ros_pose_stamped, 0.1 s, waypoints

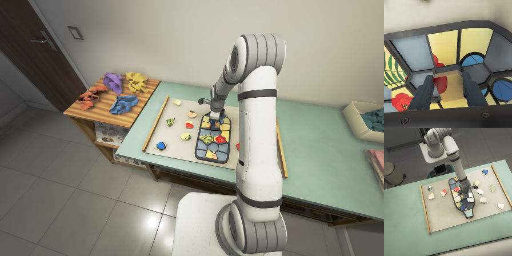R 579 79 59, 0 0 -100, 98 -17 0, 43. Base. Camera -1 157 739, 62 5 -79, 9 -100 0
pose: {position: {x: 0.5787, y: 0.0789, z: 0.0590}, orientation: {x: -0.766, y: -0.643, z: 0.002, w: 0.001}}
gripper: {position: 0.0427}
base: {forward: 0.0000, left: 0.0000, turn_left: 0.000}

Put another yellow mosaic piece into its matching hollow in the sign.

pose: {position: {x: 0.5790, y: 0.0790, z: 0.0403}, orientation: {x: -0.766, y: -0.642, z: 0.002, w: 0.001}}
gripper: {position: 0.0263}
